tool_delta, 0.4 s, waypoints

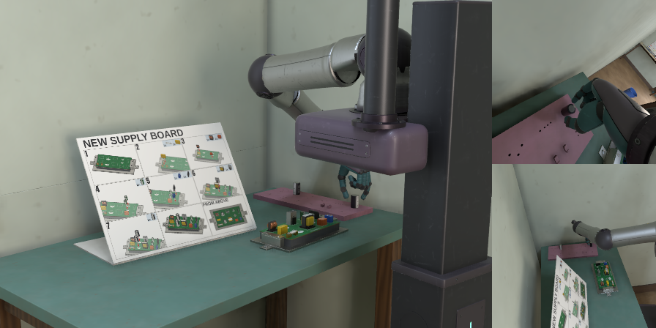R 308 461 1863, 2 100 5, 96 0 -28, 19, tips 15 23 124, 15 70 125, 7 44 74, -10 40 66, -21 39 59. Base. Camera 513, 0 20 98, 100 0 0

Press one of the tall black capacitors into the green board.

R499500501500500500492t500506500i500494500m500500499r500500500l500500500 B500500500
